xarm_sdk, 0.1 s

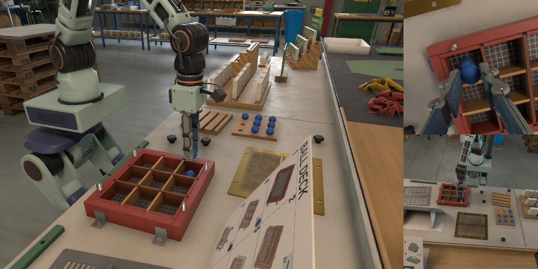R 481 -128 120, 0 0 -100, 1 -100 0, 28. Base. Camera 714 -733 500, -28 84 -46, 95 32 0
arm.set_servo_cartesian([480.5, -128.0, 120.2, -180.0, 0.2, 0.6])
arm.set_gripper_position(173)
base.move(0.0, 0.0, 0.0)

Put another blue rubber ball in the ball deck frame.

arm.set_servo_cartesian([472.7, -179.4, 117.2, -180.3, 0.2, 0.6])
arm.set_gripper_position(139)
